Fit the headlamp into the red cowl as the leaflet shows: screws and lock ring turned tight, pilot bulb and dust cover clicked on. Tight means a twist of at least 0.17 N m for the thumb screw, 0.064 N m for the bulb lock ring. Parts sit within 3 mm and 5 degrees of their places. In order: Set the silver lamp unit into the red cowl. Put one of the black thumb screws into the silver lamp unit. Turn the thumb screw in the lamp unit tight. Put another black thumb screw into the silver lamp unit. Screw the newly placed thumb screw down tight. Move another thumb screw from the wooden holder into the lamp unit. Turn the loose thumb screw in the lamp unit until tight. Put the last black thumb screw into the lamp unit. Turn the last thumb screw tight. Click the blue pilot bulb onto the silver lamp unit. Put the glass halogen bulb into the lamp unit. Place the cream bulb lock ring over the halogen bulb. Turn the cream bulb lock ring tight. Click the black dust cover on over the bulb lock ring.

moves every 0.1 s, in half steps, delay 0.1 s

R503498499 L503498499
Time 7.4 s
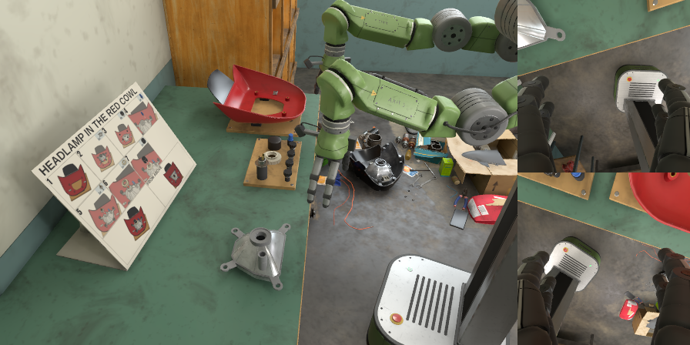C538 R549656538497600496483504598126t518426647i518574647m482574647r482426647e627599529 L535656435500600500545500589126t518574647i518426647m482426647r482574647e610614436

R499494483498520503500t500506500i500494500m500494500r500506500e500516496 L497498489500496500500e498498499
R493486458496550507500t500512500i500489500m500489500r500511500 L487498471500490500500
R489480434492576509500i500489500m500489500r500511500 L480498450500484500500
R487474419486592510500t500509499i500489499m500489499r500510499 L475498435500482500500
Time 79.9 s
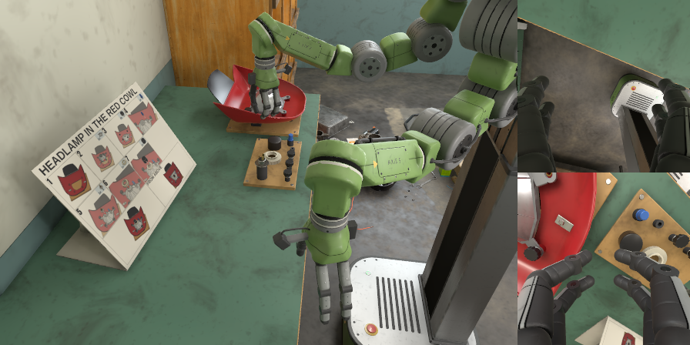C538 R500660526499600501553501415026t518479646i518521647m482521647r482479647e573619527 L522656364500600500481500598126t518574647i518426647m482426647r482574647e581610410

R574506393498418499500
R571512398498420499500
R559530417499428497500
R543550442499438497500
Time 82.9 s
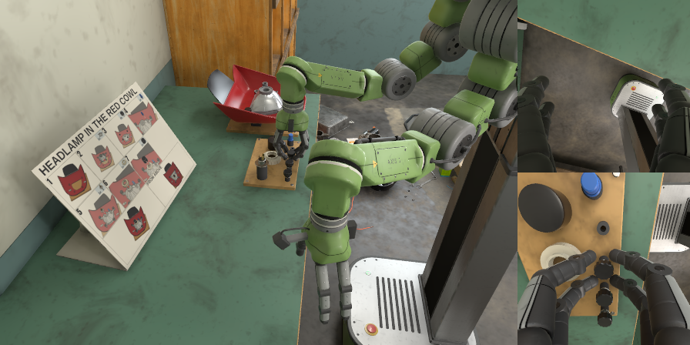C538 R517679499500600499599500484013t518485646i518514647m482514647r482485647e591630518 L521656364500600500481500598126t518574647i518426647m482426647r482574647e581610410

Rt500504501i500494500m500494500r500505500
Rt500504501i500494500m500494500r500505500
Rt500505500m500494500r500505500
Rt500506500r500505500
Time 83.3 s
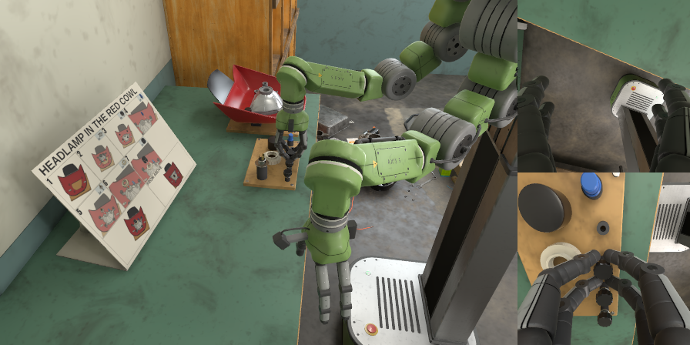C538 R517679499500600499599500484001t518489647i518507647m482508647r482491647e591630518 L521656364500600500481500598126t518574647i518426647m482426647r482574647e581610410

Rt500504498i500494498m500495498r500505498
Rt500510495i500485493m500486493r500514493
Rt500516492i500477487m500477487r500523488
Rt500518491i500474485m500474485r500526486
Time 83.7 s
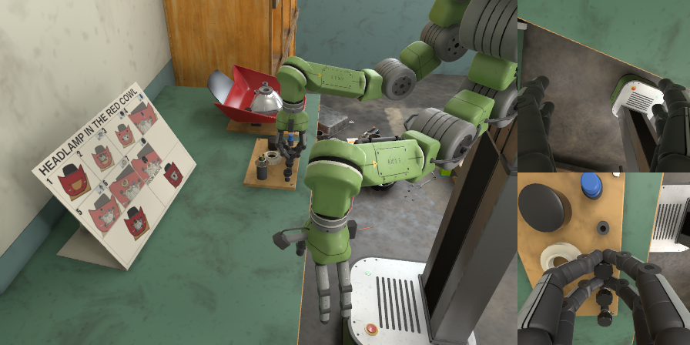C538 R517679499500600499599500484000t518493647i518505647m482505647r482493647e591630518 L521656364500600500481500598126t518574647i518426647m482426647r482574647e581610410

R503494502i500475485r500525486
R503470502500498500500
R502440504500494500500
R502408508500480500500
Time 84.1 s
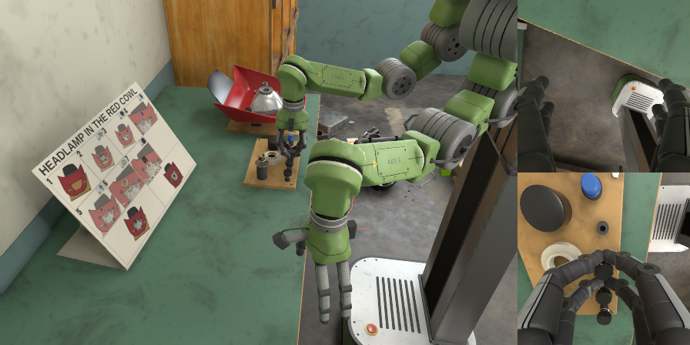C538 R518677499500600499599500485000t518494646i518504647m482505647r482495646e591629518 L521656364500600500481500598126t518574647i518426647m482426647r482574647e581610410

R503392521500464500500
R502404558500456500500
R504432596500452500500
R504464623501452498500
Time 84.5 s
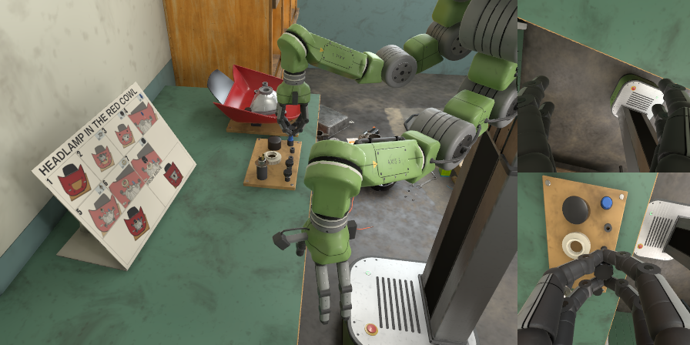C538 R517658504499600499600501506000t518494646i518504647m482505647r482495646e590619519 L521656364500600500481500598126t518574647i518426647m482426647r482574647e581610410

R504486630503452499500
R505498632503454499500
R505500632502454501500
R503500631500452500500
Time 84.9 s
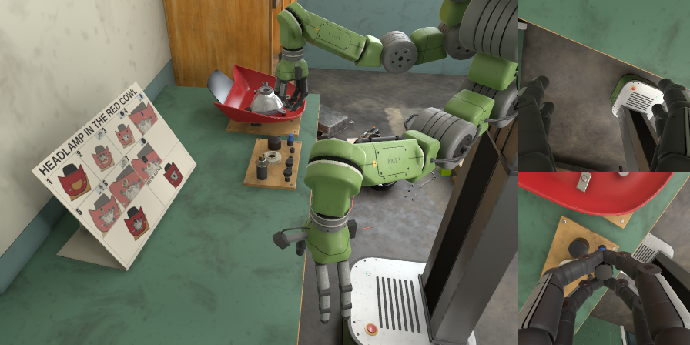C538 R518653529500600499592501539000t518494646i518504647m482505647r482495646e592613527 L521655364500600500481500598126t518574647i518426647m482426647r482574647e581610410

R503500631502452501500
R503500631502452501500
R503500631502454501500
R503500631502454501500
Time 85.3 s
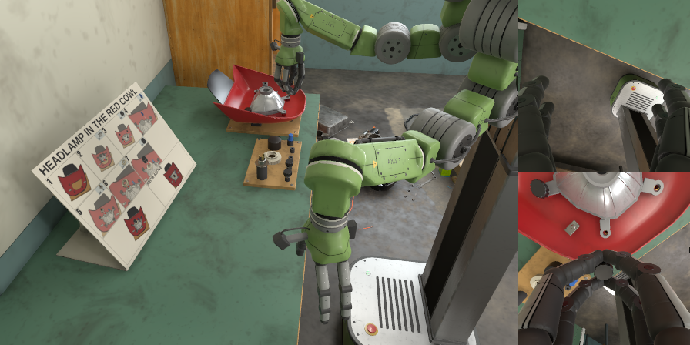C538 R519653557500600499574501568000t518494646i518504647m482505647r482495646e590609535 L521656364500600500481500598126t518574647i518426647m482426647r482574647e581610410

R503506627502454501500
R503524605502458501500
R504542578502464501500
R502550542503474502500
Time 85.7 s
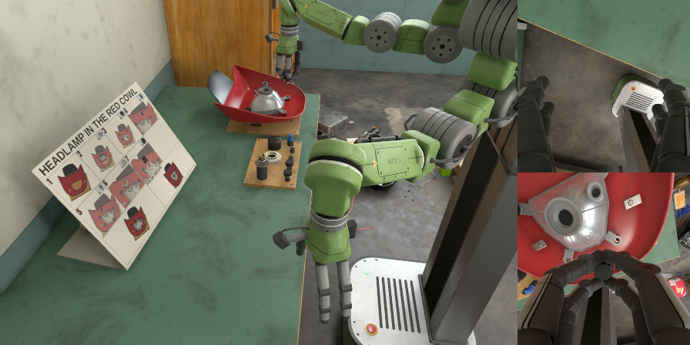C538 R519655582500600498549501587000t518494646i518504647m482505647r482495646e586605545 L521655364500600500481500598126t518574647i518426647m482426647r482574647e581610410

R500546514503484502500
R501530498
hold
hold
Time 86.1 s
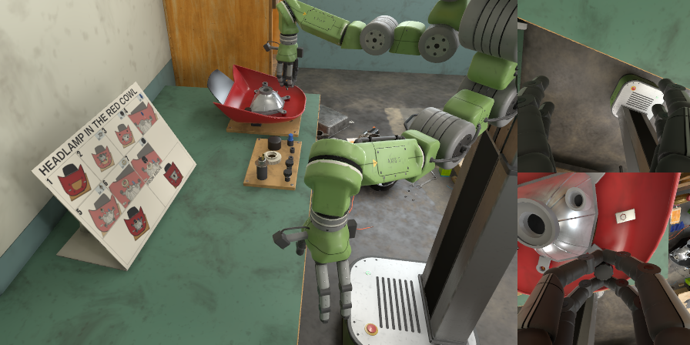C538 R519664587500600499537501593000t518494646i518504647m482505647r482495646e585608548 L521655364500600500481500598126t518574647i518426647m482426647r482574647e581610410

hold
hold
hold
R504516498500474500500
R507534497500448500500
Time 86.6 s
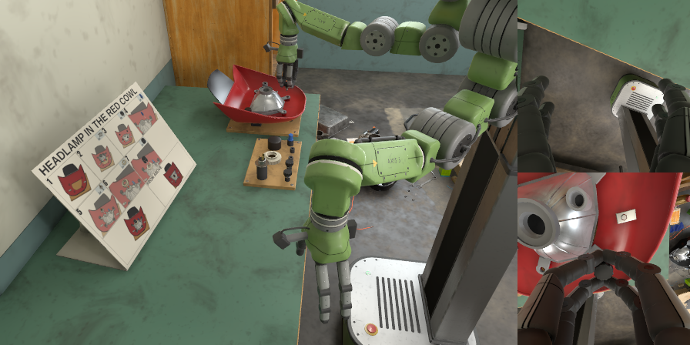C538 R519664587500600500537500593000t518494646i518504647m482505647r482495646e585609547 L521655364500600500481500598126t518574647i518426647m482426647r482574647e581610410

R507540497500438500500
R503534499500446500500e500502500
R502520501500468500500e497498501
R500506500500488500500e498498499
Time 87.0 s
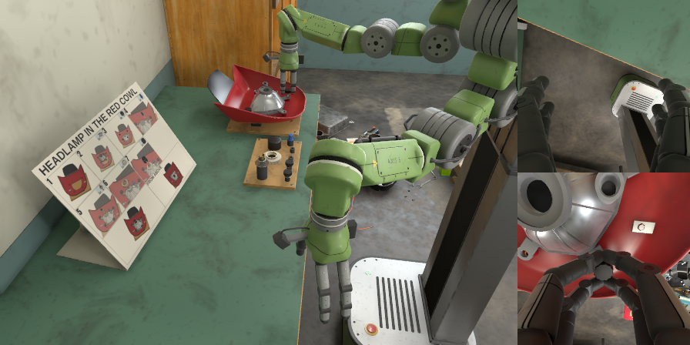C538 R520672587500600500500500600000t518494646i518504647m482505647r482495646e586610547 L522655364500600500481500598126t518574647i518426647m482426647r482574647e581610410

hold
Rt500512494i500482490m500482490r500518491
R503500499502508501500
R502500501502550501500
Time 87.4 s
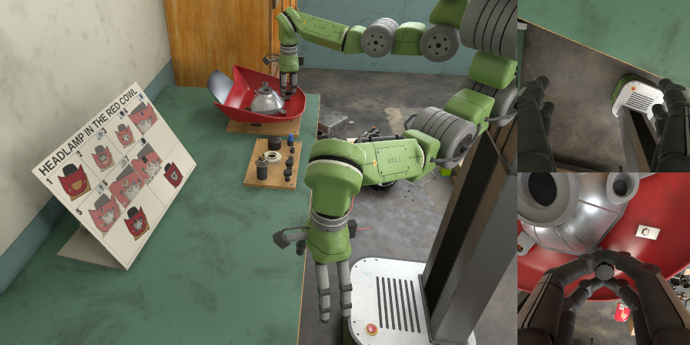C538 R520673587500600500495500600000t518494646i518504647m482505647r482495646e586610547 L522655364500600500481500598126t518574647i518426647m482426647r482574647e581610410

R501498503499596502500
R501498503499620502500i500481489m500480489r500519490
R501498503500624500500t500515493i500478488m500478488r500521489
R502500501500626500500t500516492i500476486m500476486r500523487
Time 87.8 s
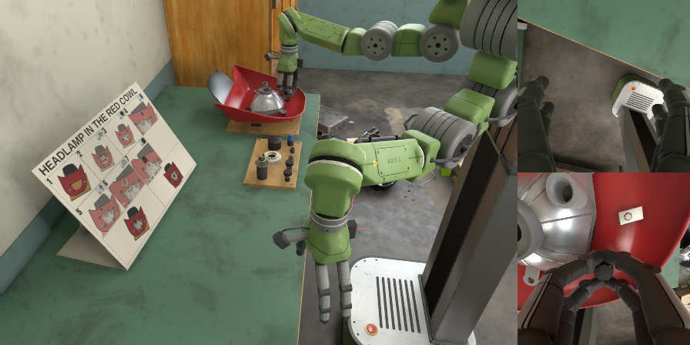C538 R520673587499600500548500588000t518494646i518504647m482505647r482495646e586613547 L522655364500600500481500598126t518574647i518426647m482426647r482574647e581610410

R501500503500626500500t500517491i500475485m500475485r500524486
R501498503500626500500
R502498504500624500500
R503498502500624500500r500524486
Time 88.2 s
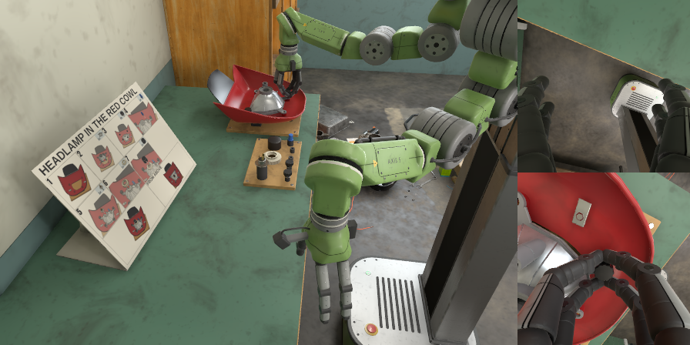C538 R520673587500600500599500517000t518494646i518504647m482505647r482495646e586616547 L522655364500600500481500598126t518574647i518426647m482426647r482574647e581610410

R505498503500626500500
R504498500500626500500
R504500500500626500500
R504500500500626500500
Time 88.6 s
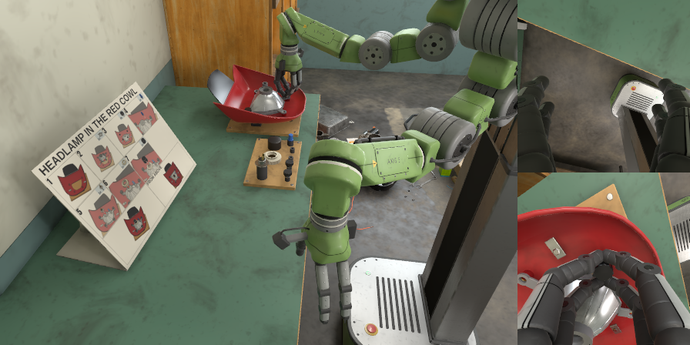C538 R520673587500600500575500434000t518494646i518504647m482505647r482495646e586620547 L521656364500600500481500598126t518574647i518426647m482426647r482574647e581610410

R506498499500626500500
R506498499500624500500
R504500498499624502500
R504500498499626502500
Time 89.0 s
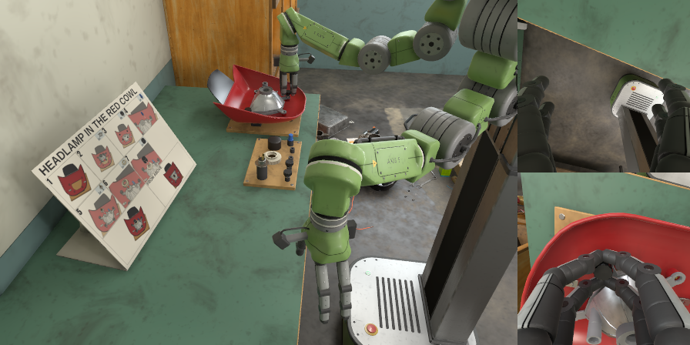C538 R520673587500600500496500400000t518494646i518504647m482505647r482495646e585624547 L521656364500600500481500598126t518574647i518426647m482426647r482574647e581610410

R504498498497626501500
R504500498498626499500
R502500497498626499500
R502498497500624500500
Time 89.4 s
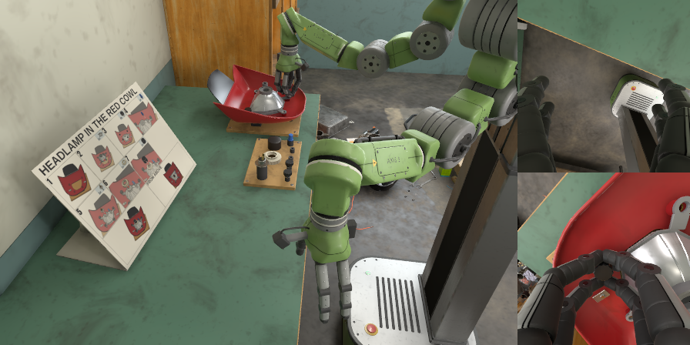C538 R520673587499600500419500441000t518494646i518504647m482505647r482495646e585627547 L521655364500600500481500598126t518574647i518426647m482426647r482574647e581610410

R502498497499624502500
R500500496499626502500
R499500497497626501500
R499498497497626501500
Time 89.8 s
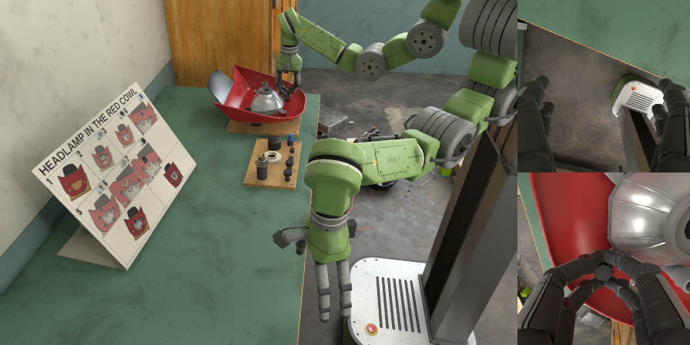C538 R520673587499600501403499526000t518494646i518504647m482505647r482495646e584629548 L521655364500600500481500598126t518574647i518426647m482426647r482574647e581610410

R499498497498616499500
R499498497500576500500t500511494i500483490m500483490r500516491
Rt500500498i500498497m500498497r500502497
Rt500492500i500509500m500509500r500492500
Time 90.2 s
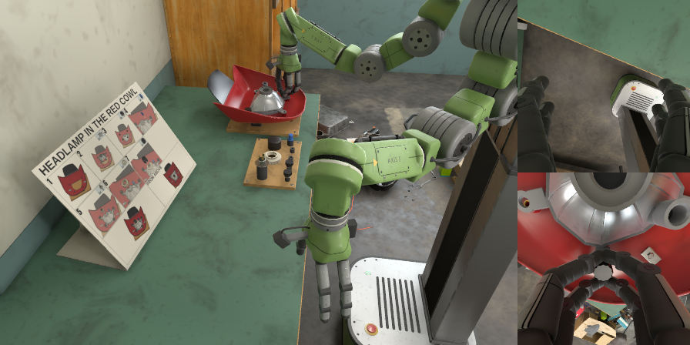C538 R520673587500600500448500585000t518494646i518504647m482505647r482495646e583631548 L522655364500600500481500598126t518574647i518426647m482426647r482574647e581610410

Rt500491500i500510500m500509500r500491500
R499498497t500493501m500508501r500491501
R501500498500500500500m500506501r500494501
Rm500502500r500498500
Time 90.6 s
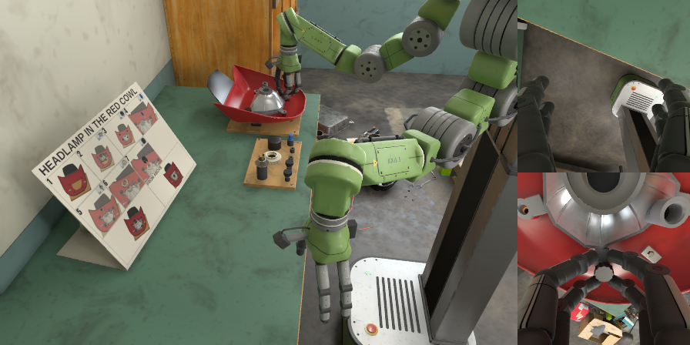C538 R519673587500600500450499586011t518486646i518513646m482513646r482487646e583631548 L522655364500600500481500598126t518574647i518426647m482426647r482574647e581610410

R503498502500492500500
R505496503500450500500
R506494501500404500500
R504496500500380500500
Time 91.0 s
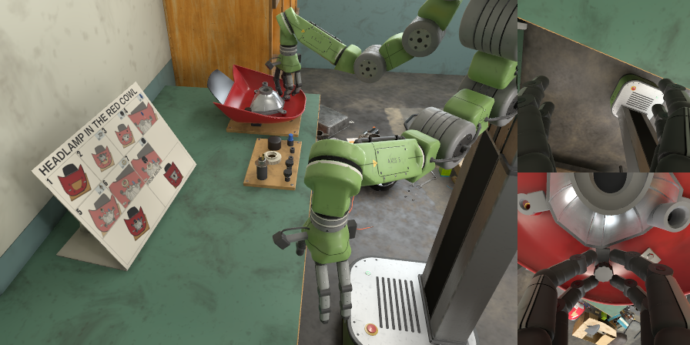C538 R519673587500600500439499579014t518485647i518515646m482515646r482485646e583630548 L521655364500600500481500598126t518574647i518426647m482426647r482574647e581610410

R502498501500374500500
R503500499500374500500r500500501
R503498499500374500500
R502498501500374500500
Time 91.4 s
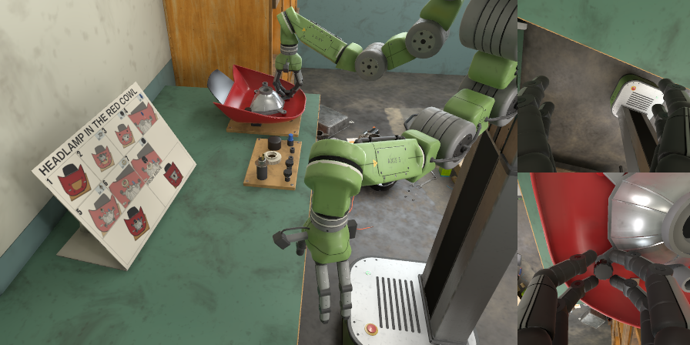C538 R520672587499600500400499504014t518485647i518515646m482515646r482485646e584629548 L521655364500600500481500598126t518574647i518426647m482426647r482574647e581610410

R502498501500374500500
R503498499502376501500
R503500499502376501500
R503500499503374499500
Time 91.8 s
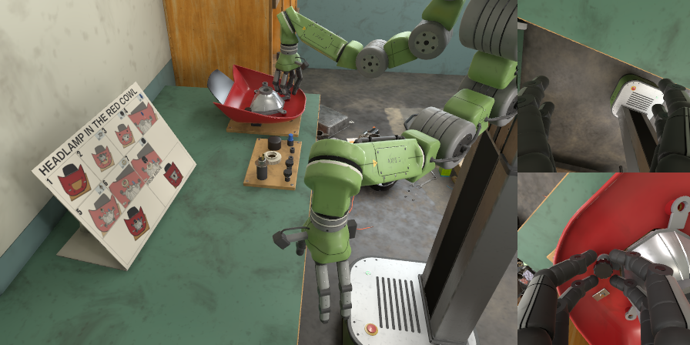C538 R520672587499600500435499424014t518485647i518515646m482515646r482485647e585626548 L521655364500600500481500598126t518574647i518426647m482426647r482574647e581610410

R503500499501374498500
R502498501500374500500
R502498501500374500500
R503498499500374500500
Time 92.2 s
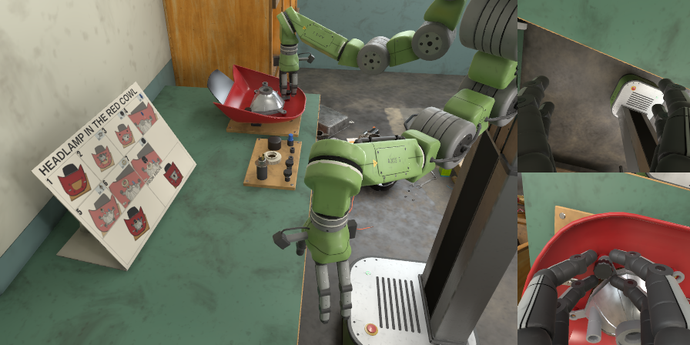C538 R520672587500600500519500402014t518485647i518515646m482515646r482485647e585624548 L521655364500600500481500598126t518574647i518426647m482426647r482574647e581610410

R503498499502376501500
R503500499502376501500
R502500501500374500500
R500498500500374500500
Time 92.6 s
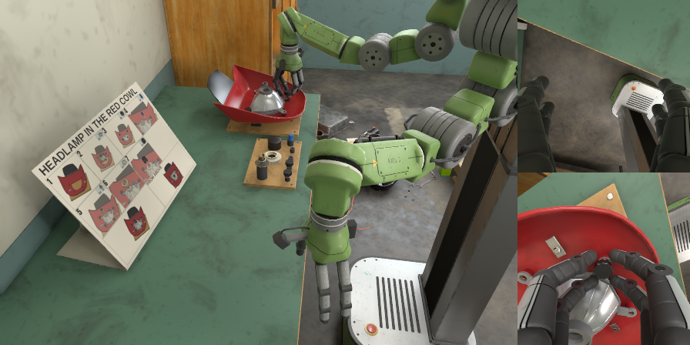C538 R520672587499600500588501453014t518485647i518515646m482515646r482485647e586621547 L521655364500600500481500598126t518574647i518426647m482426647r482574647e581610410

R502498501500374500500
R503500499502374501500
R503498499502374501500
R503498499500376500500
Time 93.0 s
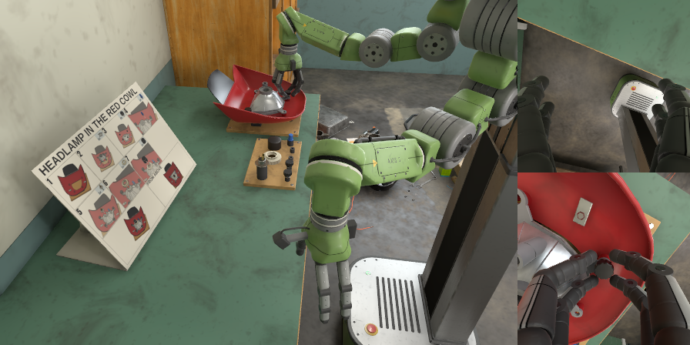C538 R520672587500600500592500540014t518485647i518515646m482515646r482485647e586617547 L521655364500600500481500598126t518574647i518426647m482426647r482574647e581610410

R503498499500376500500t500503500i500498500m500498500r500504500
R502498501500374500500t500505500i500495500m500496500r500506500
R502500501500382500500t500505500m500496500
R502500501500424500500t500505500i500495500m500495500r500506499
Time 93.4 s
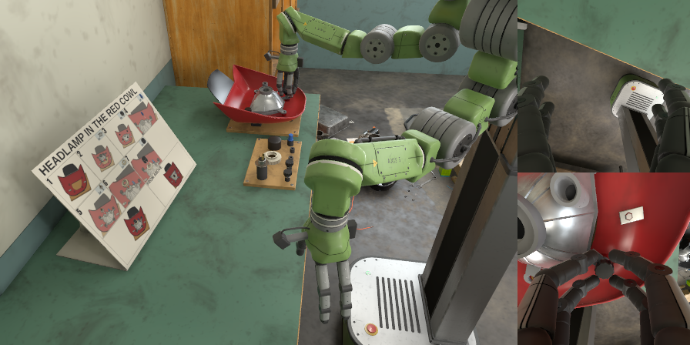C538 R520672587500600500526500596010t518487647i518513647m482514646r482487647e586614547 L522655364500600500481500598126t518574647i518426647m482426647r482574647e581610410

Rt500505500i500495500m500495500r500506499
Rt500505500i500495500m500495500r500505500e503472499
R503498499500500500500t500504500i500495500m500495500
Rt500503499i500496499m500497499r500504499
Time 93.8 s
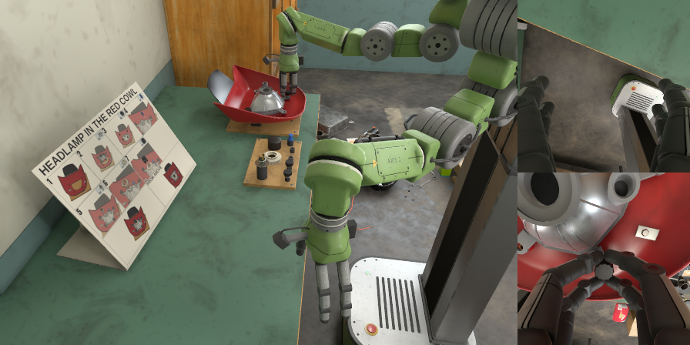C538 R520672587500600500493500600000t518493647i518508647m482508647r482493647e586612547 L521655364500600500481500598126t518574647i518426647m482426647r482574647e581610410

Rt500508497i500488495m500489496r500511495
R502498501500508500500t500514493i500479489m500480490r500520489
R499498502499546502500t500524485i500466477m500467478r500534477
R498498503499588502500t500533475i500455461m500456462r500545461e496498502 Le498502499
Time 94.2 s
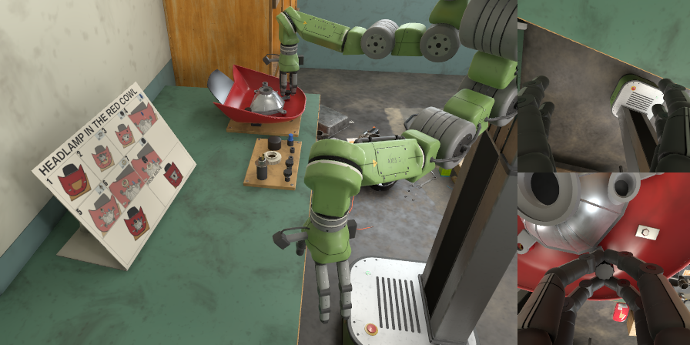C538 R520672587500600500495500600000t518495647i518506647m482506647r482495647e586611547 L521655364500600500481500598126t518574647i518426647m482426647r482574647e581610410

R499498502500612500500t500533475i500455461m500456462
R499498502500618500500t500536471i500452454m500452455r500547454
R499498502500618500500t500538467i500449447m500450448r500550447
R501498503500618500500t500541463i500447439m500448441r500552440
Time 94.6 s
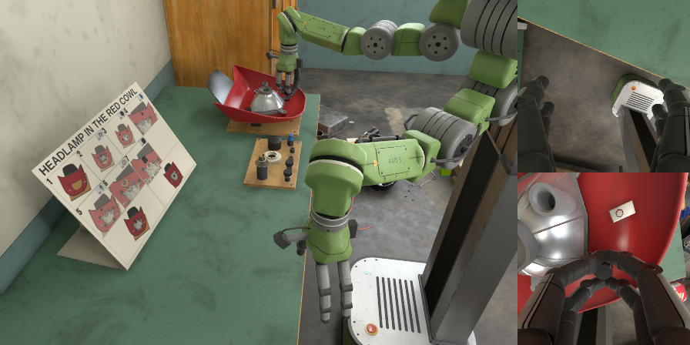C538 R520672587500600500561500579000t518497645i518506646m482506646r482497646e586612547 L522655364500600500481500598126t518574647i518426647m482426647r482574647e581610410

R501498503500618500500
R502498504502618501500
R503498502502618501500
R503498502500618500500m500448442
